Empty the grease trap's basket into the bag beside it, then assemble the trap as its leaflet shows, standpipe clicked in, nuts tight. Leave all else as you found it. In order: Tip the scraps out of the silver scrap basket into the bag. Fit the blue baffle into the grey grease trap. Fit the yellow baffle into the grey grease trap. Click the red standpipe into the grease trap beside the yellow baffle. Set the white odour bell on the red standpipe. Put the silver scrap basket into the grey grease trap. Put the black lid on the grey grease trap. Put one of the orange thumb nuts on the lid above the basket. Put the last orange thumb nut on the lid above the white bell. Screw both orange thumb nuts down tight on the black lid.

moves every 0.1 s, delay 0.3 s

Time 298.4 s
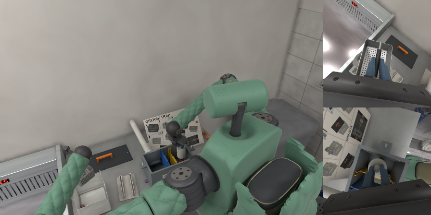C535 R515780534520594527581500441016e600699595 L371745471455578543564495577012e393694321

R502499500
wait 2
R502508500
R502518499
R502521499
R502521499
R502521499
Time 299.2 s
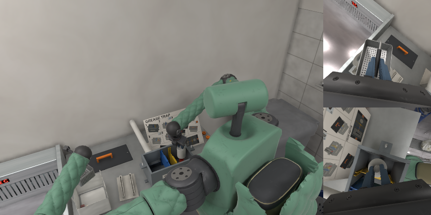C535 R515782534520594527581500441016e601700595 L371745471455578543564495577012e393694321

R502520499
R502517499
R502516500e494508498
R502512500e495505499
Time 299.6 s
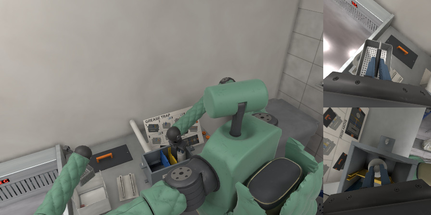C535 R515792534520594527581500441016e600706595 L371745471455578543564495577012e393694321

R502507501e496503499
R502503501
hold
hold
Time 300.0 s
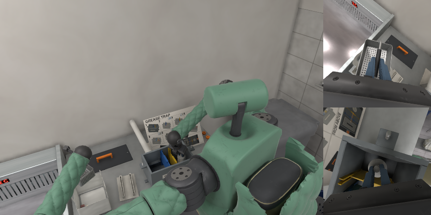C535 R515799534520594527581500441016e599710594 L371745471455578543564495577012e393694321

hold
R501499501500500500518
hold
hold
R502499500501500500500
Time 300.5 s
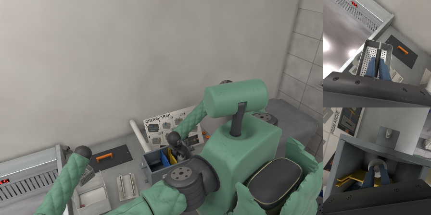C535 R515800534520594527581500441016e599710594 L371745471455578543564495577012e393694321

hold
hold
R501498500
hold
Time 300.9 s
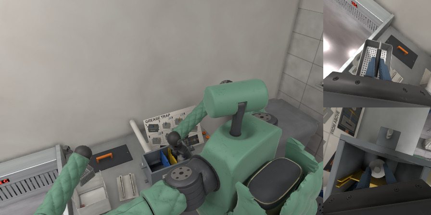C535 R515800534520594527581500441034e599710594 L371745471455578543564495577012e393694321

hold
hold
R502483500 L517498507500502500500
R501466500 L534498516500504500500
R501458501500499500500 L546498522500506500500
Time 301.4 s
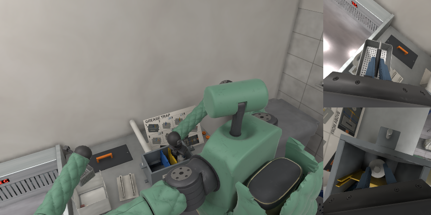C535 R515800534520594527581500441034e599710594 L371745471455578543564495577012e393694321

R502457504500496500500 L553500525500507500500
R502464513502487501500e509473503 L555502526500507500500
R501472522505478501500e513472503 L556503527500507500500
R501479527507473501500e518474502 L557505527500508500500e484512544
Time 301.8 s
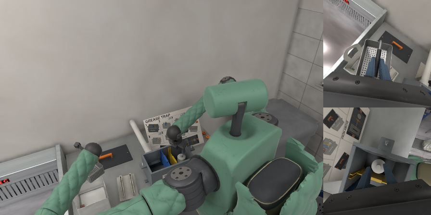C535 R515786534520594527582500442034e601704595 L386745478458578546569495572012e391696327

R500484527508472502500e521478501 L556506526499508500500
R500486527508471502500e527480501 L556507526499508500500
R500486527507471501500e532482500 L557508527500507500500
R500486526507472501500e533484498 L556508526500507500500
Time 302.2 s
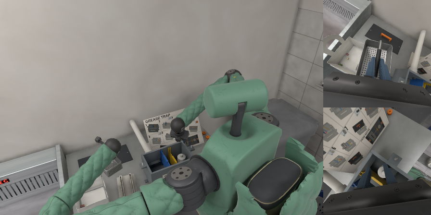C535 R516775544507592539596504472034e608692596 L411748489463578550577495564012e385701342

R500486525508472502500e538486497 L556508525500508500500
R500485525508471502500e543488495 L557508526500508500500
R500485525507471502500e545490492 L557509526500507499500
R500486524507472502500e545491491 L555508526500507499500
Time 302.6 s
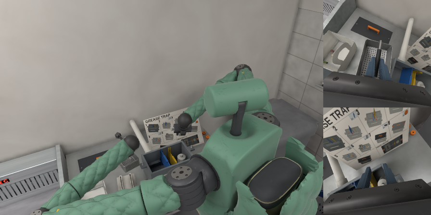C535 R515769556486587548598507516034e621684595 L435752500469579553583496555012e380708365

R500486524507472502500 L554509525500508500500
R499486521507473502500 L546511521500506500500
R499488518506476502500 L538515516500505500500
R499492510504486501500 L522518508500503500500
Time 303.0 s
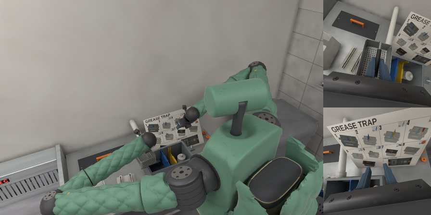C535 R515763567463581547582505557034e642678591 L459757511475579556589496545012e381717392

L509519501
L500511498
hold
hold
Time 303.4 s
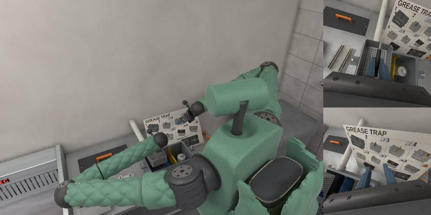C535 R515760574450577540563501578034e657677586 L474765517478579557592496540012e385725409

L501498499
hold
hold
hold
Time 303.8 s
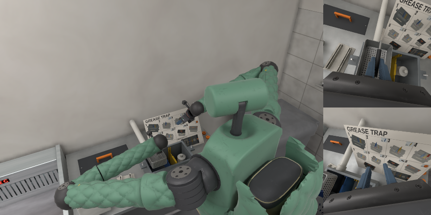C535 R515759574450577540563501577034e657677586 L473767517479579557592496540012e385727409

hold
hold
hold
R499498497 L499499497
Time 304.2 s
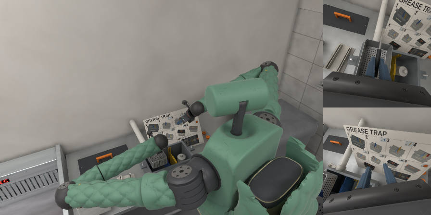C535 R515759574450577540563501577034e657677586 L473767517479579557592496540012e385727410

R498498497 L498499496
hold
hold
hold
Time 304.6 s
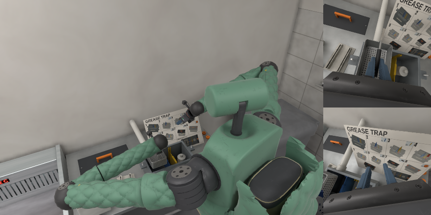C535 R515759573450577540563501577034e657677586 L473767517479579557592496540012e385727409

L501505500
L501512501500501501500
L500516500
L499518499
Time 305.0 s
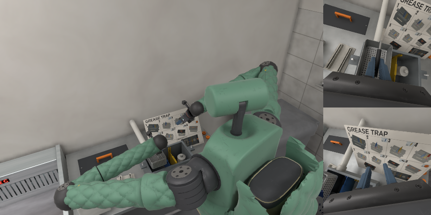C535 R514759573450577540563501577034e657677586 L473767516479579557592496540012e385727408

L498520497
L497521497
L497521497
L499518498
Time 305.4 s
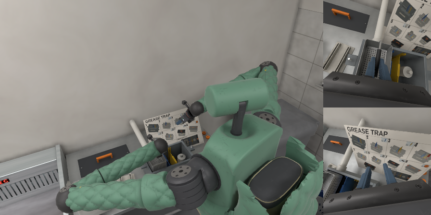C535 R514759573450577540563501577034e656677586 L473775517479579557592496539012e386731408

L500517498
L500517498499500500500
L500516498
L500513498
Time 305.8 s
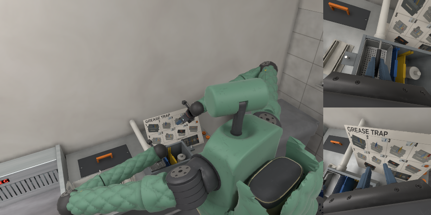C535 R514759573450577540563501577034e656677586 L472785517479579557592496539012e387735405

L500510498
L500507498
L500503498
hold
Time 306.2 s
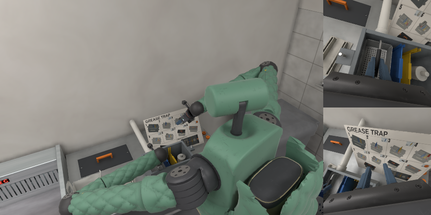C535 R514759573450577540563501577034e656677586 L472792517479580557592497539012e388739404

hold
L500499499500500500528
hold
hold
hold
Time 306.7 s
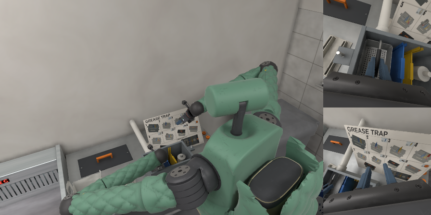C535 R514759573450577540563501577034e656677586 L472794517479580557592497539012e389740403

hold
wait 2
L500488498
L500477498
R500498498 L500472498
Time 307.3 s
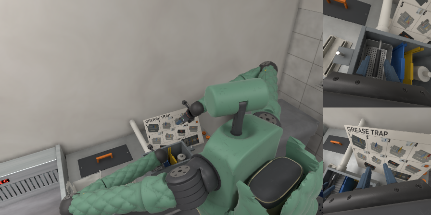C535 R514759573450577540563501577034e656677586 L472794517479580557592497539040e389740404

L500472498
L500475499
L500482499
L500489499
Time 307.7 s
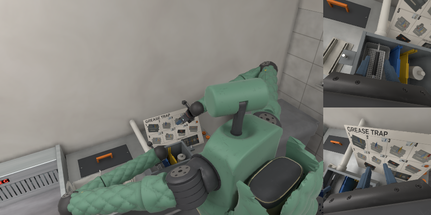C535 R514759573450577540563501577034e656677586 L472786517479580556592497539040e388736404

hold
hold
hold
Le498494503
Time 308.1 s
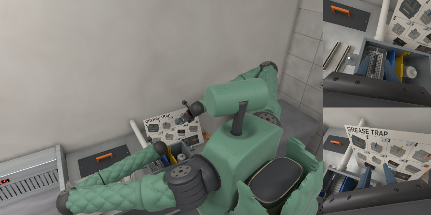C535 R514759573450577540563501577034e656677586 L472778517479580556592497539040e386733406

Le495483507
Le494476510
Le494473511
Le494472511
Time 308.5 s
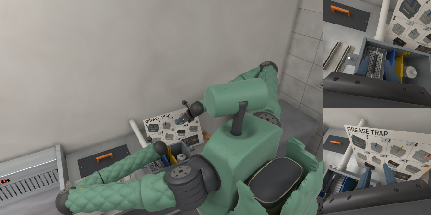C535 R514759573450577540563501577034e656677586 L472779517479580557592497539040e386732406

Le495472511
Le496472512
Le496473511
Le498473513
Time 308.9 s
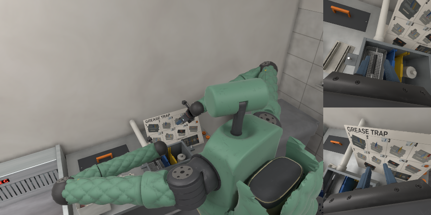C535 R514759573450577540563501577034e657677586 L472778517479580557592497539040e384721411

Le498471513
Le499472513
Le500475512
hold
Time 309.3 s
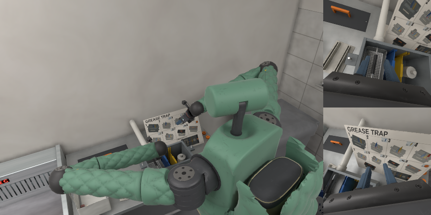C535 R514759573450577540563501577034e656677586 L472778517479580557592497539040e382708416

hold
hold
L483499506500493500520
L465499514500485500500
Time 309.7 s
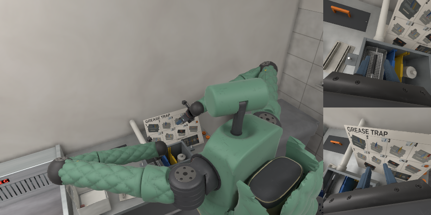C535 R514759573450577540563501577034e656677586 L472778517479580557592497539040e382699420

L452501520500479501500e501499504
L444504523500475501500e503501509
L443507524500474501500e503505511
L441511524500473501500
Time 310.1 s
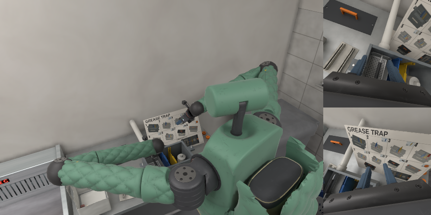C535 R514759573450577540563501577034e656677586 L462779521470580553585497553060e382699419

L444514522499474502500
L445517521499474502500
L445520521500473501500
L445520521500473501500e511516527
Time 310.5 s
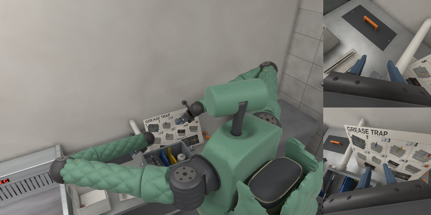C535 R514759573450577540563501577034e657677586 L437783533452580536558498581060e383701423

L447520521500474502500
L448520521500474502500
L448521521500474502500
L449520521500475502500
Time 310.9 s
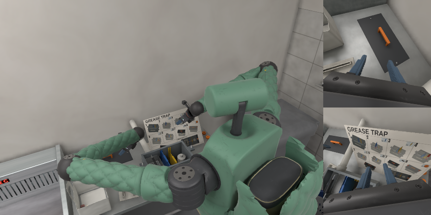C535 R514759573450577540563501577034e657677586 L413792544440579513521500598060e387707431

L453518519500477501500
L459516516500479501500e523517537
L468512512500484501500
L477508509501488501500
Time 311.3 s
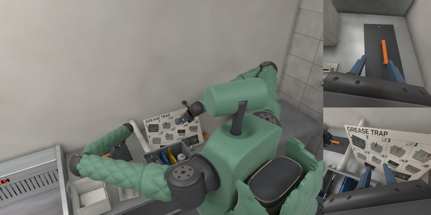C535 R514759573450577540563501577034e657677586 L391802555438578488482501598060e393715443

L488504504501494501500
hold
hold
hold
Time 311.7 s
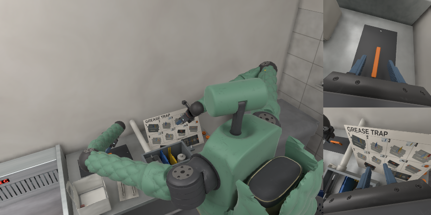C535 R514759573450577540563501577034e657677586 L378807561442577474460501592060e401720454

hold
hold
hold
hold
L500498499
